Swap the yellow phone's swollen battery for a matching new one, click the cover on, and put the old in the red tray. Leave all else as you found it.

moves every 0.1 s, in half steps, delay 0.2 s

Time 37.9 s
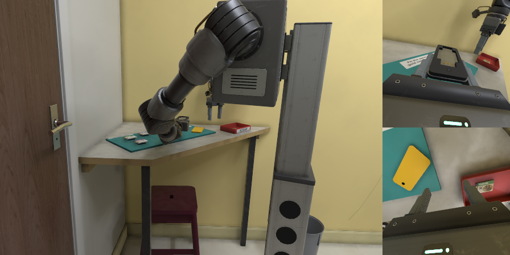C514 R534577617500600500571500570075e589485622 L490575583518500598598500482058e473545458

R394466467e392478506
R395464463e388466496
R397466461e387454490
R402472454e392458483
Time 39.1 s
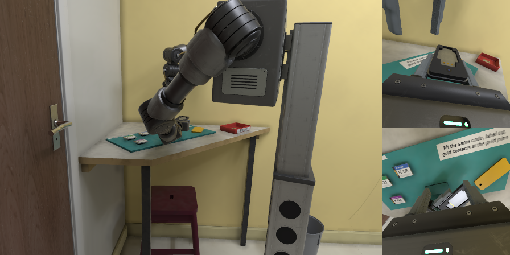C514 R473564588501600500571500570075e522471613 L490575583518500598598500482058e473545458

R413514428
R412518426
R414520426
R415526428
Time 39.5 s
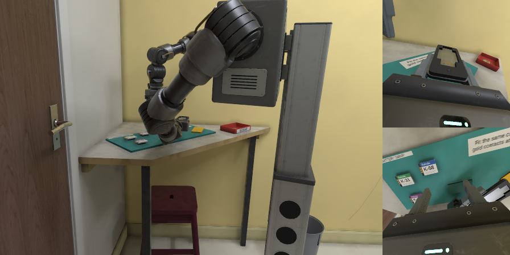C514 R455567573501600500571500570075e503473599 L490575583518500598598500482058e473545458

R417532429
R424546436
R436558447
R461558469
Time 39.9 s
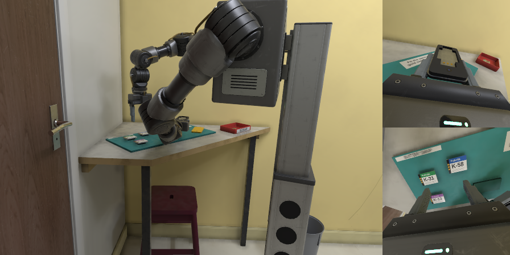C514 R437572558501600500571500570075e487478582 L490575583518500598598500482058e473545458

R486548488
R498528500
hold
hold
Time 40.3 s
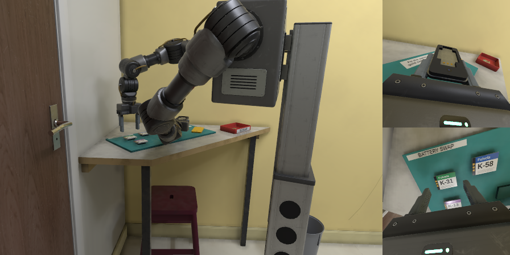C514 R428583551501600500571500570075e480487569 L490575583518500598598500482058e473545458

hold
R500500500
R500508500
R500522500
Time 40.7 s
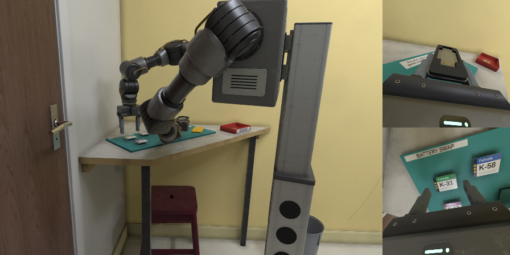C514 R428584551500600500571500570075e480488569 L490575583518500598598500482058e473545458

R498530500
R498530500
R498522500
hold
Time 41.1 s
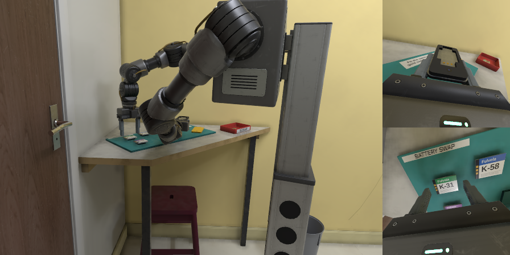C514 R428588551500600500571500570075e480491567 L490575583518500598598500482058e473545458

hold
R502500498
R502500498500500502460
R500500500500500500460
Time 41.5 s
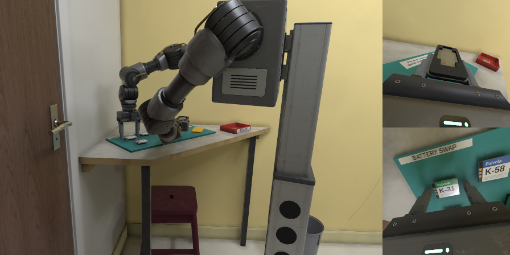C514 R428591551500600500571500570075e480493567 L490575583518500598598500482058e473545458

R500498500500500500460
R500500500500500500460
R500500500500500500490
R500500500502500500490
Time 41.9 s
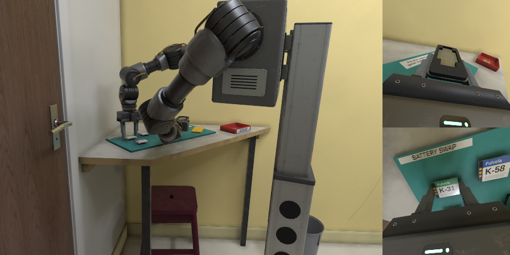C514 R428591551500600500571500570055e480493567 L490575583518500598598500482058e473545458

R500500500502500500490
hold
hold
hold
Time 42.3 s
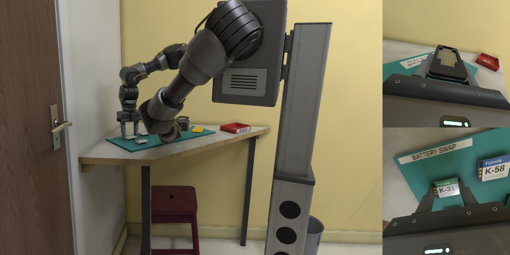C514 R428591551500600500571500570055e480493566 L490575583518500598598500482058e473545458

hold
R500480500
R502458500500496500500
R505428503500488500500
R511408508498480500500
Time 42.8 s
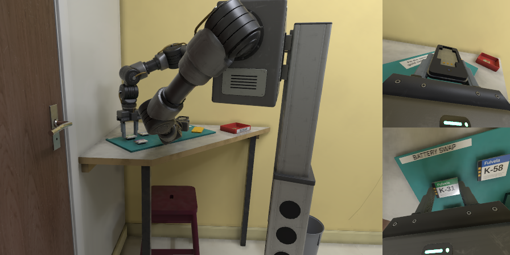C514 R428589551500600501571500571055e480492567 L490575583518500598598500482058e473545458

R532406526498476500500
R553420543500474500500
R574450560500474498500
R585472570500476498500
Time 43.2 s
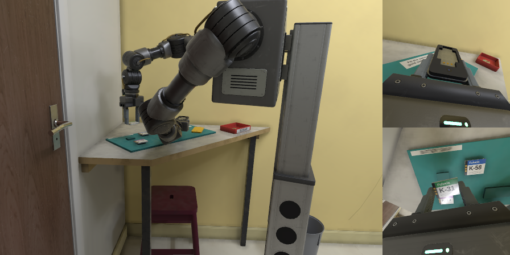C514 R432572554499600500560500580055e483480575 L490574583518500598598500482058e473545458

R591486571500478498500
R593488567500478498500
R598490560500478498500e582480577
R601492554500478500500e585482570
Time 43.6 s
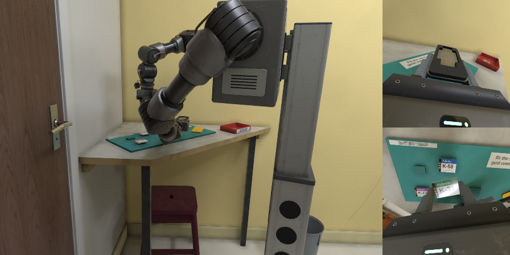C514 R449566568499600500546500589055e496472592 L490575583518500598598500482058e473545458

R606496545500478500500
R609500539500478498500
R609504528500478498500
R604506521500478498500
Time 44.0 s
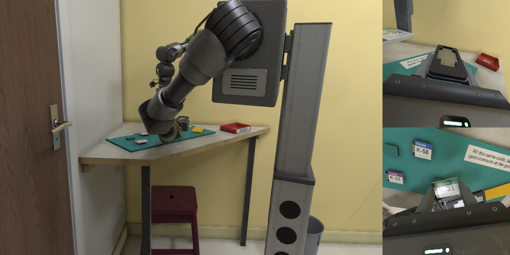C514 R469564578499600500532500595055e514469607 L490575583518500598598500482058e473545458

R581510512500484498500
R552514509500490498500
R523512503
hold
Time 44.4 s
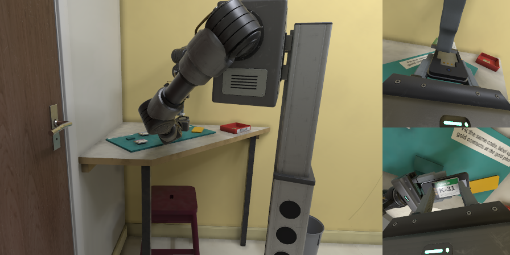C514 R488566582500600500519500598055e530471616 L491575583518500598598500482058e473545458

hold
hold
R502498500
R502500500501500496500
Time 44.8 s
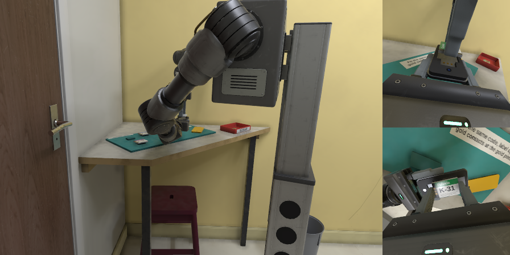C514 R490567583500600500518500598055e532472617 L490575583518500598598500482058e473545458

R502506502506500489500
R500510502508500487500
R500512500505500491500e472498486
R499510496
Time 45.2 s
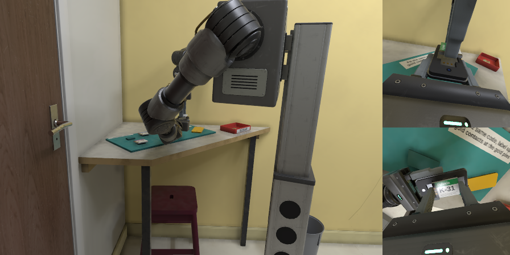C514 R490568583505600502517497598055e529472616 L491575583518500598598500482058e473545458

R495506495
R493502495499500504500
R495504497495500509500
R500506498494500511500
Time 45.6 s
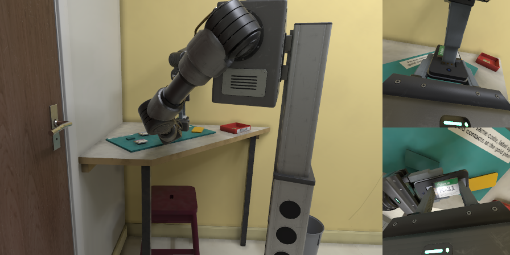C514 R490570583507600504517495598055e525472614 L490575583517500598598500483058e473545458

R504506501494500511500
R504504501
R502502500499500504500
hold
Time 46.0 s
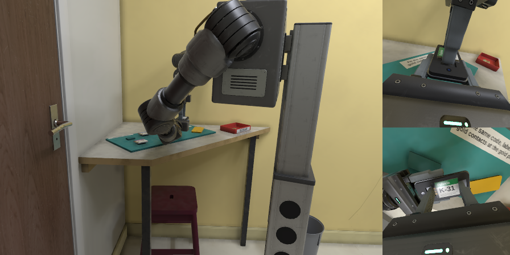C514 R490571583501600500517500598055e530473617 L490575583518500598598500482058e473545458

R500500498
hold
R502500500500500500510
R500500500500500500507
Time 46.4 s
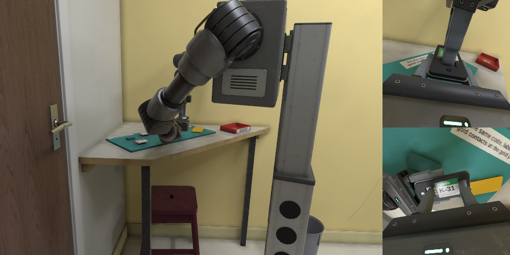C514 R490571583499600500517500598055e531474617 L490575583518500598598500482058e473545458

R500500500
hold
R500496500
R502486500
R502476502500502500514
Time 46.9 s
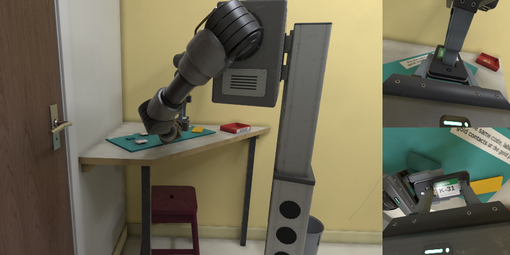C514 R490571583499600500517500598062e531474617 L490575583518500598598500482058e473545458

R507476507500508500500
R514484516500518500500
R524492527500532500500
R532494536500546498500
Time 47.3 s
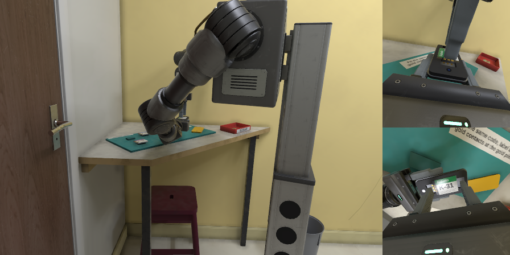C514 R490568583499600500520500598067e533472618 L490575583518500598598500482058e473545458

R537496543500552498500
R539498545500556500500e559502516
R541500545500556500500
R541500545500556500500
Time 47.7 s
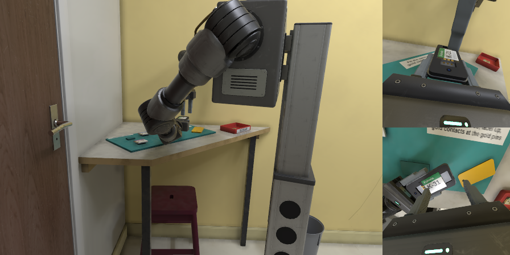C514 R496566590500600500547500588076e542473621 L490575583518500598598500482058e473545458

R539504543500556500500
R536506541502556500500
R532512536502556498500
R527518532500554498500
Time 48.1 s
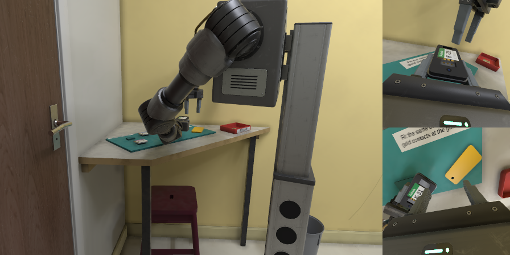C514 R504567599499600499577501563076e555474624 L490575583518500598598500482058e473545458

R522526525500554500500
R519534521500556500500e518512501
R512542512502556500500
R507548507502554500500
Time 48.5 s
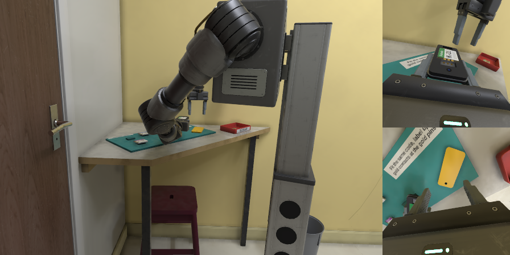C514 R510570606500600500596500528076e563478624 L490575583518500598598500482058e473545458

R502546502500546500500
R500538500500534500500e494524501
R500532498500520500500
R502528498
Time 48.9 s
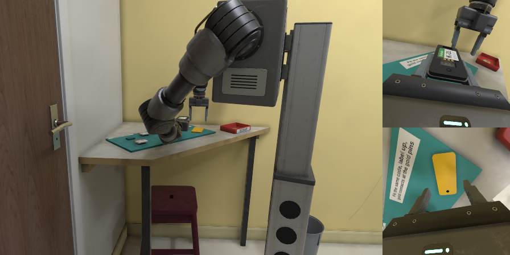C514 R512580608500600500600500491076e562481625 L490575583518500598598500482058e473545458

R500516498
R500506500
hold
hold
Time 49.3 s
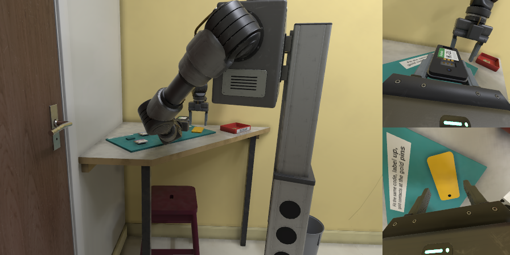C514 R512585608500600500598500482076e561484624 L490575583518500598598500482058e473546458

R502516500
R502532502
R500538502
R500532500
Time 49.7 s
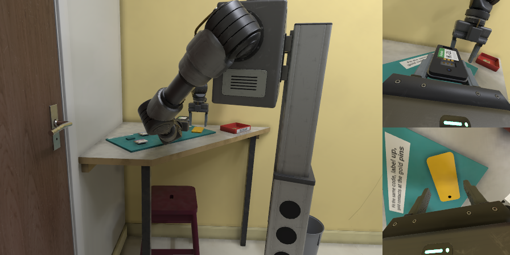C514 R512587608500600500598500482076e561485624 L490575583518500598598500482058e473546458

R500518498
hold
hold
R500498500500500500460
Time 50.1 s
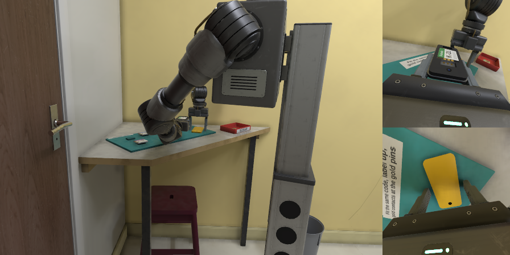C514 R512593608500600500598500482076e559487624 L490575583518500598598500482058e473546458

R500500500500500500460
R500500500500500500460
R500500500500500500460
R500500500500500500490
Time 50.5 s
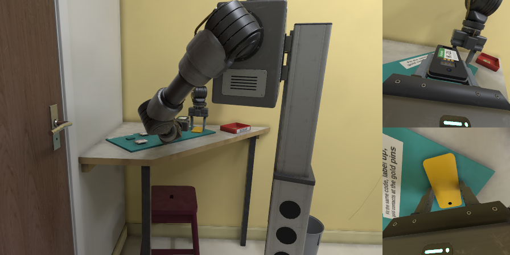C514 R512593608500600500598500482058e559487624 L490575583518500598598500482058e473546458

R500500500500500500490
R500500500500500500490
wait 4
R500482498
R500460498
R500432498
R502414498
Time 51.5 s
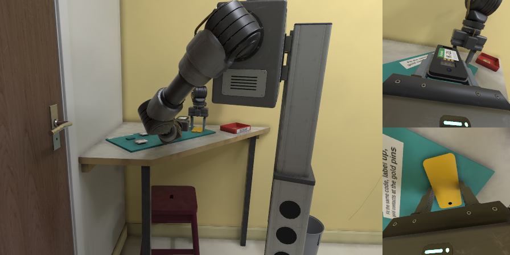C514 R512592608500600500598500482057e559487624 L490575583518500598598500482058e473546458

R497404494
R492410487
R472432464e471468498
R451458439e433468496
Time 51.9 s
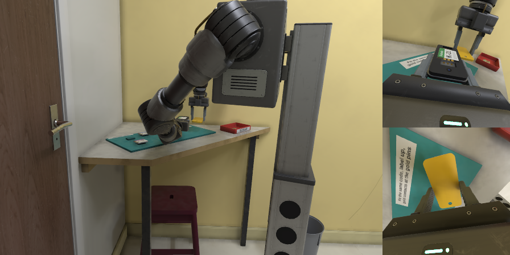C514 R512576608500600500598500482057e565482625 L490575583518500598598500482058e473546458

R436480421e401476488
R431494413e394484483
R435500415e398490479
R440502420e401494472
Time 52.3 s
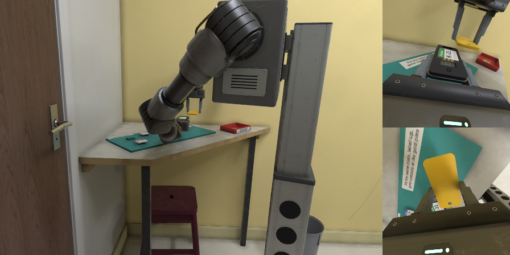C514 R504566598500600500598500482057e553476623 L490575583518500598598500482058e473545458

R454508438e424498475
R470510460
R485508480
hold
